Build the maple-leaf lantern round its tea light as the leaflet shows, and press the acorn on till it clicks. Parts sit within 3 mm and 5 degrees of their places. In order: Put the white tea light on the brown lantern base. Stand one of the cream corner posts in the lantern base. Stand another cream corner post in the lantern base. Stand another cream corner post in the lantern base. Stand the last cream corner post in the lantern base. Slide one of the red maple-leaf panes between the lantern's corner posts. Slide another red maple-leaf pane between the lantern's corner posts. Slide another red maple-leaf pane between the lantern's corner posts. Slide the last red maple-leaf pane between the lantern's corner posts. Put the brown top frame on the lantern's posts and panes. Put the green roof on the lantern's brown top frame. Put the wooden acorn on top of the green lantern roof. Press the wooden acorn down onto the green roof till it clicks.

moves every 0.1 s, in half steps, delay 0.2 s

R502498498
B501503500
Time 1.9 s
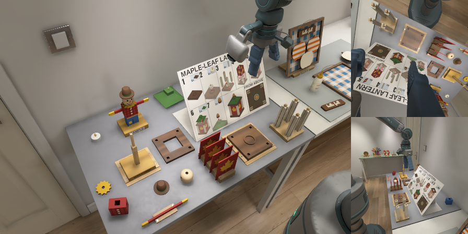C547 R566634421500600499420500440090e602523346

B504511500
B507523500
R493498495 B511535500
B514545500
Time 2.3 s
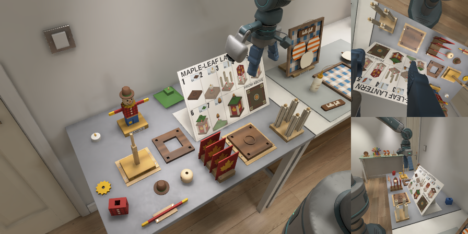C547 R562634420500600499420499440090e598523345

B517553500
B519559500
B521563501
B521565501
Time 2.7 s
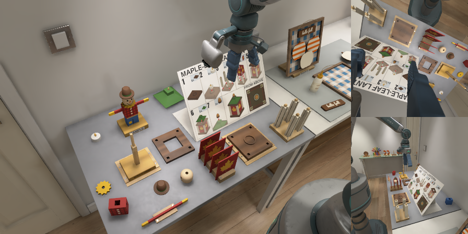C547 R541634412500600499420500440090e577523337

B521566500
B520563500
B519558500
B516551500
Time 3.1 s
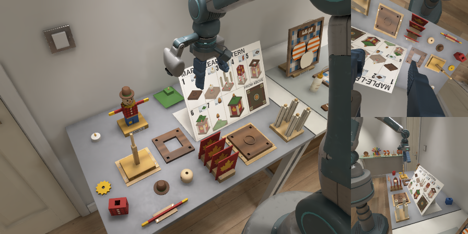C547 R517634404500600499420500440090e557523330

B514543500
B510533501
B507522501
B503510500
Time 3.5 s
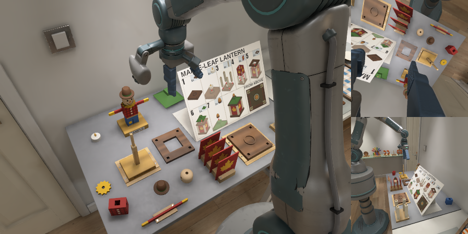C547 R495634396500600499420500440090e533523321

hold
hold
hold
hold
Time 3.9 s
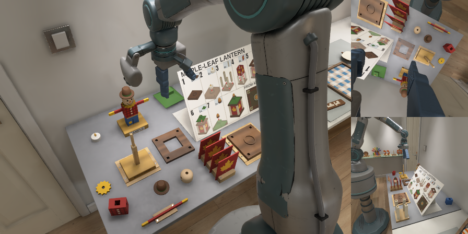C547 R494634395500600499420500440090e530523320

hold
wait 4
R501496496
hold
R501496496
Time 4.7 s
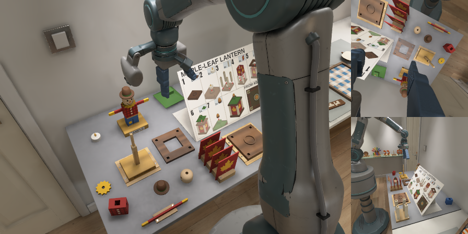C547 R493634395500600499420500440090e530523320

hold
hold
R484502501500496500500
R464506504500492500464
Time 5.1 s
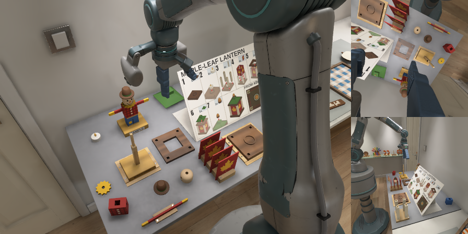C547 R494634395500600499420500440090e531523320

R433514510500488500500
R409522515500484500500
R389526518502480500500
R382528520502478502500
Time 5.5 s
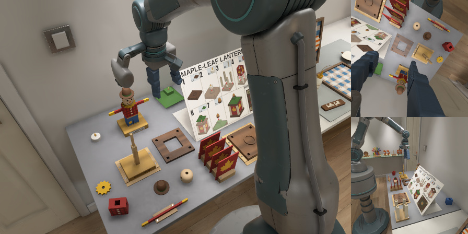C547 R484636397500600499424500435057e527525323

R379528518500476502500
R381528518500476502500
R380528520502476502500
R380530520502478502500
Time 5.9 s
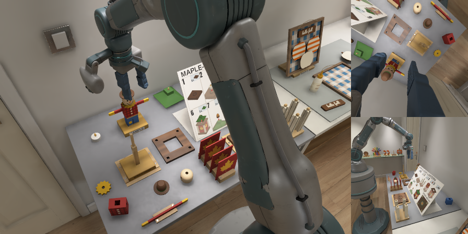C547 R457643402501600499438500422054e509537333

R380532520500478502500
R384540521500478502500
R400560518501480504500
R417582515503482504500
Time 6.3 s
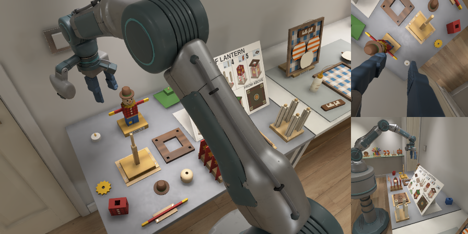C547 R435649405501600499449500414054e497549339

R437600511502486502500
R455612508500492502500
R471618507500494502500
R485614505
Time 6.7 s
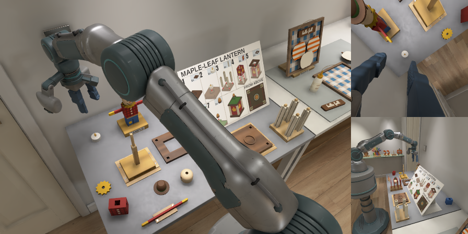C547 R417670408501600499460500409054e482574346

R494600503
R502580500
R504554499
R504534499
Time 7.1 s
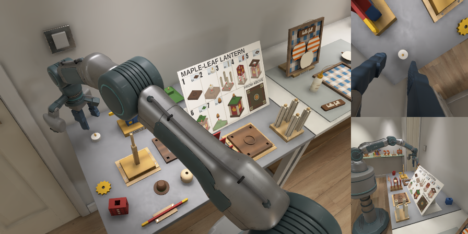C547 R414690409501600500461500408054e478586348

R502516500
hold
hold
R504496499
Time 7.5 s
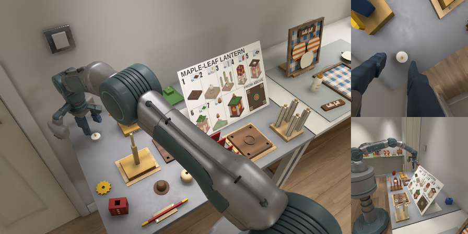C547 R414697409500600500461500408054e477591349

hold
hold
R504496499
R506496499
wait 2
R502496500
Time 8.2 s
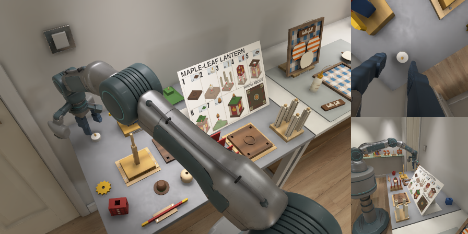C547 R415697409500600500461500408054e477591349

hold
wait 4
R502514498
R502528498
R502538498
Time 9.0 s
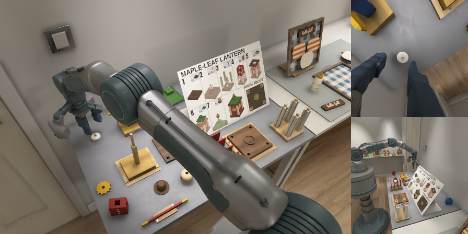C547 R415697409500600500461500408054e477591349

R502536500
R504540499
R502542500
R504536501
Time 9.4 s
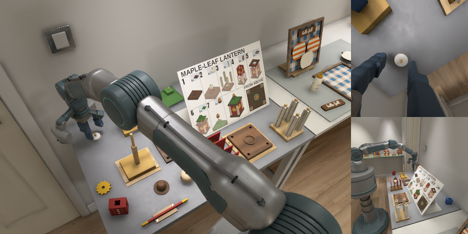C547 R415705409501600500461500408054e477596350

R504524501
R504514501
R504508501
hold
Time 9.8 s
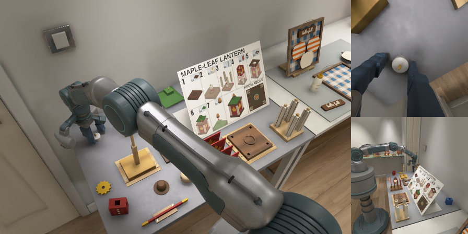C547 R415712410500600500461500408054e476603351

R502498500
hold
hold
hold
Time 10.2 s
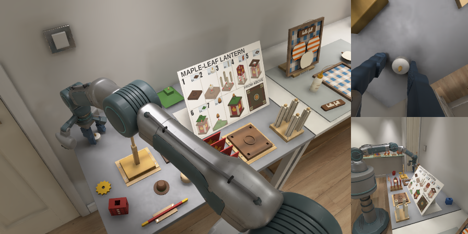C547 R415713410500600500461500408054e476604351

hold
R504498497500500500478
hold
hold
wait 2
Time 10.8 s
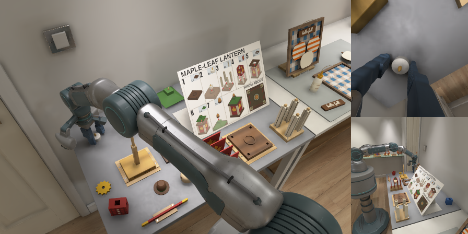C547 R415713410500600500461500408036e476604351

R504496499500500502494
hold
hold
hold
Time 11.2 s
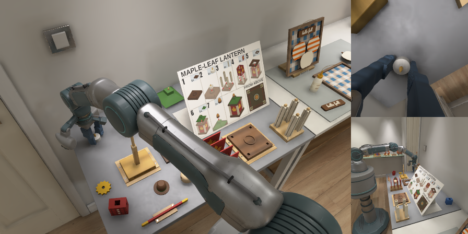C547 R415713410500600500461500408036e476604351

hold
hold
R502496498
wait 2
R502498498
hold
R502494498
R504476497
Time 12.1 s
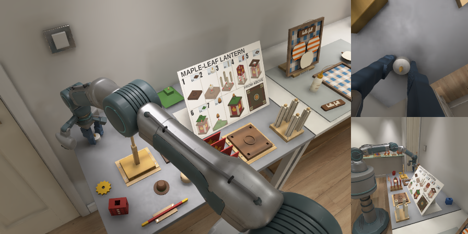C547 R415713410500600500461500408036e476604351

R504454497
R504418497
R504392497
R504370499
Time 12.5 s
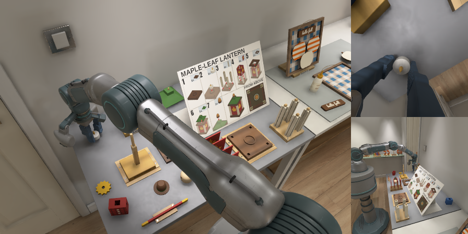C547 R415707410500600500461500408036e476600351

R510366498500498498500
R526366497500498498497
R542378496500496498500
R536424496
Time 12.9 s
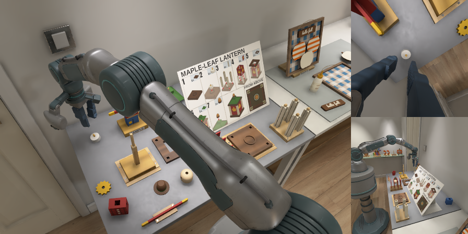C547 R416682410500600501462500408030e479583348

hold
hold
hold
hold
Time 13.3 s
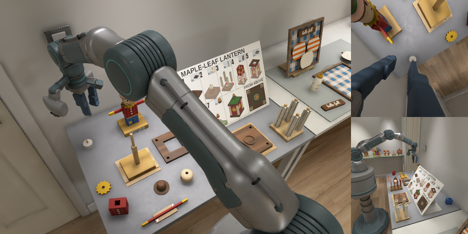C547 R421669409500600500463500407032e484571346

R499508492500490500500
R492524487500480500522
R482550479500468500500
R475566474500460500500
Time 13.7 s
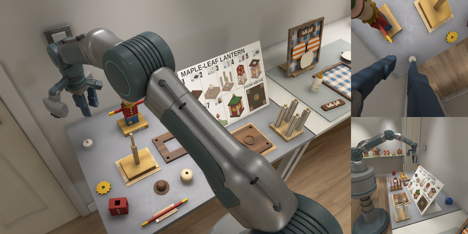C547 R420672408500600500469500405032e483572345

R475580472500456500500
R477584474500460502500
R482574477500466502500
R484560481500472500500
